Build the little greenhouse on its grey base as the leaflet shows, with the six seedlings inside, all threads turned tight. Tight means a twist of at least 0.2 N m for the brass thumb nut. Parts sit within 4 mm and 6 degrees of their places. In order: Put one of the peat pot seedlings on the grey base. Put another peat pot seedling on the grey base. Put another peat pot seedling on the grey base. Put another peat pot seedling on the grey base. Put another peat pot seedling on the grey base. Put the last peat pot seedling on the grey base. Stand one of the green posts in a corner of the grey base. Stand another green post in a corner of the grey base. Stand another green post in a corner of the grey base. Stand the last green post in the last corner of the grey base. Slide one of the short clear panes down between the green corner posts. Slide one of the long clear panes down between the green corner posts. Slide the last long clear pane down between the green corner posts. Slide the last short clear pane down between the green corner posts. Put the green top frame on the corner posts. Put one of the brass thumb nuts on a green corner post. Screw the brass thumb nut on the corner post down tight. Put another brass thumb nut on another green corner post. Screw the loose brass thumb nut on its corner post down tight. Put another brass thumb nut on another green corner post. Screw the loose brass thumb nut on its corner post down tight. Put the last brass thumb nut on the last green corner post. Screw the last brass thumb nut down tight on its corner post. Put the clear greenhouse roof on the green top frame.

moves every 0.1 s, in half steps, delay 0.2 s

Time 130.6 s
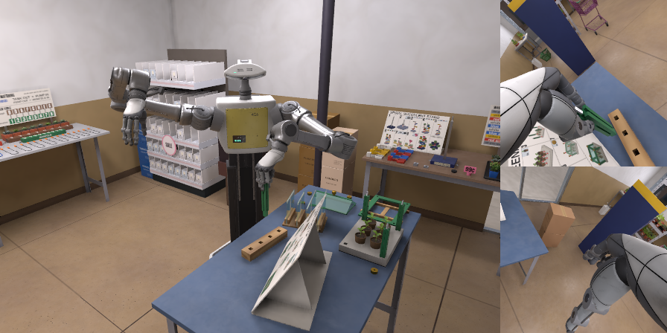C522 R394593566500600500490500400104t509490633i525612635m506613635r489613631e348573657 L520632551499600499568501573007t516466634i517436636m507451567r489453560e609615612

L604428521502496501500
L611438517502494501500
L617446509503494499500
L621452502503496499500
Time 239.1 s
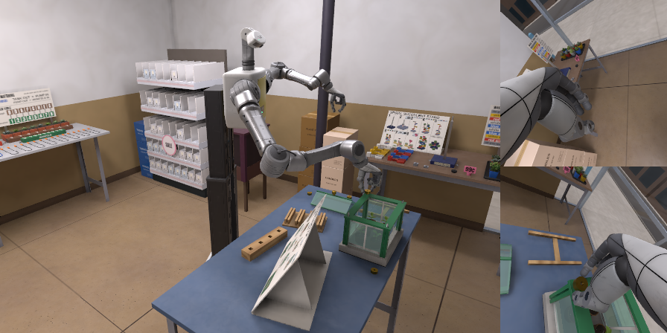C522 R631666591499600498590502544017t515527634i517574635m507546578r489545568e525612554 L637617779500600500400500501018t516466634i526432635m507432635r489456571e545561840

R499496497503406499500
R500494500504402502500
R499494502504398502500
R499494502502398501500
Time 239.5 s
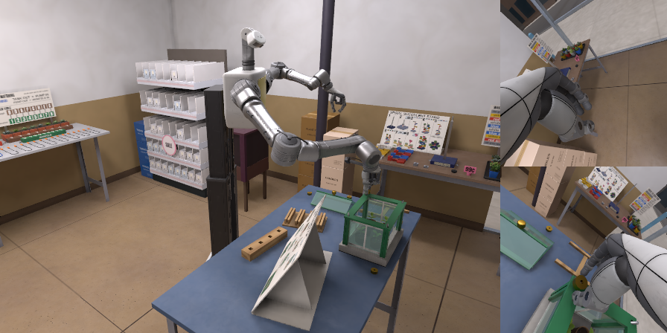C522 R631666591500600499539501592017t515527634i517575635m507547580r489543571e538602555 L637617779500600500400500501018t516466634i526432635m507432635r489456571e545561840

R499496502501398503500
R497496501499402502500
R496496503499426502500
R497496501498464504500
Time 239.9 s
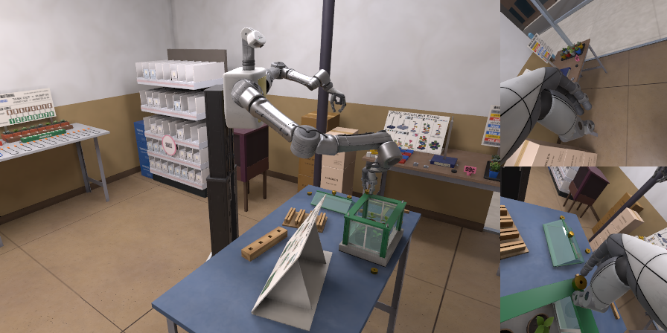C522 R631666591502600501460500591017t515527634i517575635m507547580r489543571e558599568 L638617779500600500400500501018t516466634i526432635m507432635r489456571e545561840

R496496500
R495498497499498502500
hold
hold
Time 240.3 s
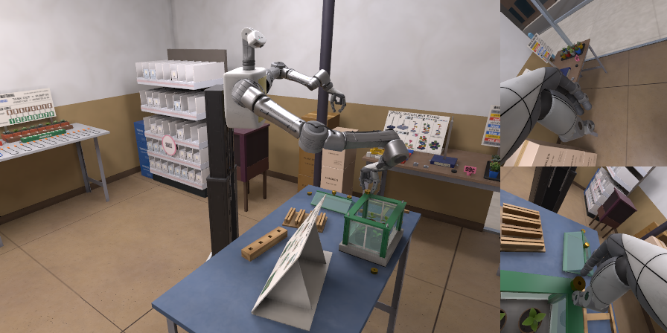C522 R631666591500600500451500587017t515527634i517575635m507547580r489543571e562598572 L637617779500600500400500501018t516466634i526432635m507432635r489456571e545560840

R498504499t500502500i499498500
R496506498t501503500i500496500
R496504498
Rt500503501i500495500
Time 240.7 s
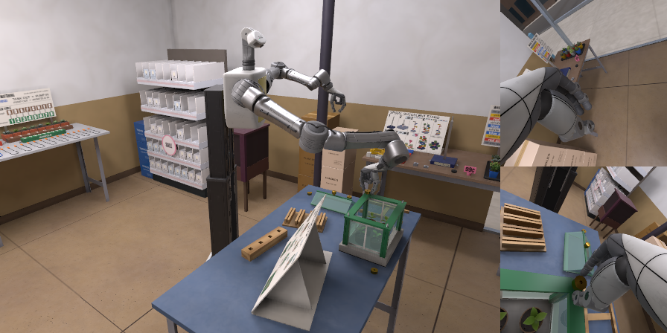C522 R631667591500600500451500587014t515529634i516572635m507547580r489543571e563598573 L637617779500600500400500501018t516466634i526432635m507432635r489456571e545561840

Ri500496500
Rt500503500i500496500
R496498500500504500500t501505500i500501500
R496500500500512500500t500502500i500499500
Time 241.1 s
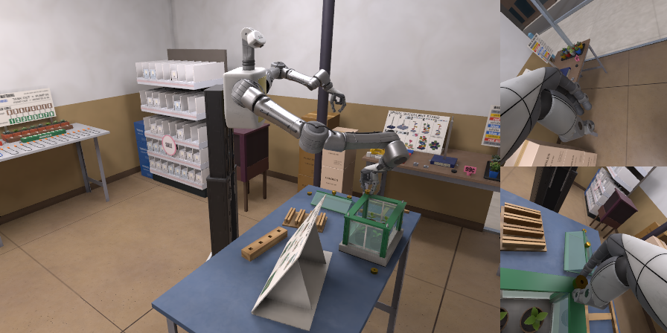C522 R631667591500600500451500587011t515531634i516569636m507547580r489543571e563598573 L637617779500600500400500501018t516466634i526432635m507432635r489456571e545560840

R496500498500532500500t500508498i501491498m500500499r500500499
R496498498501556498500t501514496i502482495m500500496r500500497
R496498498501580498500t502520493i504479492
R496498498501596498500t502520493m500500497r500500497e415518438
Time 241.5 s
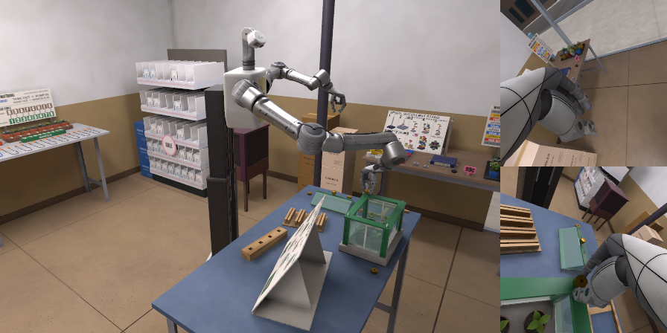C522 R631667591500600499481501598009t516532634i516568635m507547577r489543569e557600568 L638617779500600499400500501018t516466634i526432635m507432635r489456571e545560840

R496498498501602498500t502521493i503480493m500500497r500500497
R495498497501602498500t502521493m500500497r500500497
R496498498501602498500t502521493m500500497r500500497
R497498501502600496500t502521493m500500497r500501497
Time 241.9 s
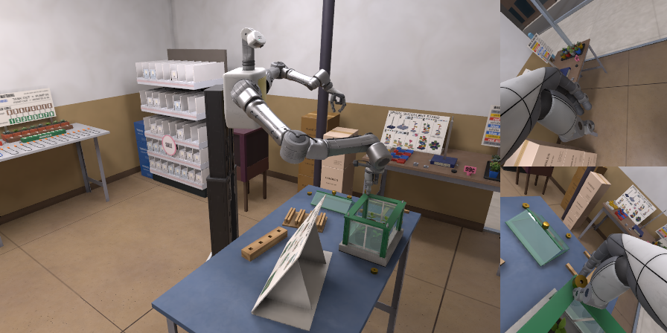C522 R631667590498600499545502589008t516533634i516567635m507547574r489543566e538603555 L637617779500600500400500501018t516466634i526432635m507432635r489456571e545560840

R496498503500596496500t502521493m500500497r500501497
R496498503500590496500t502521493m500500497r500501497e453564516
R498498504500594496500t502521493m500500497
R499498502499600497500t502521493m500501497r500501498
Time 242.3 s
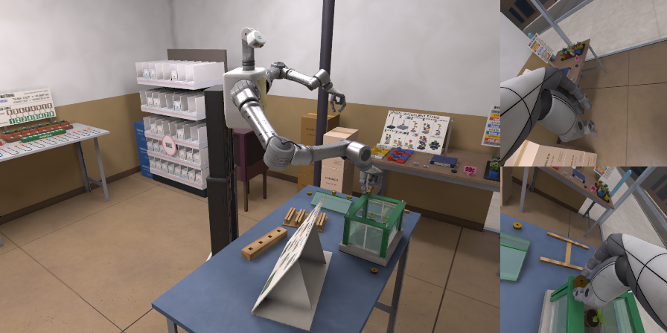C522 R631667591498600500592501538008t516533634i516567635m507547570r489544563e525611553 L637617779500600500400500501018t516466634i526432635m507432635r489456571e545561840

R499498502498602499500t502521493
R499498502496602498500t502521493r500502499
R498496499496604498500t502521493
R497496501497604501500t502521493
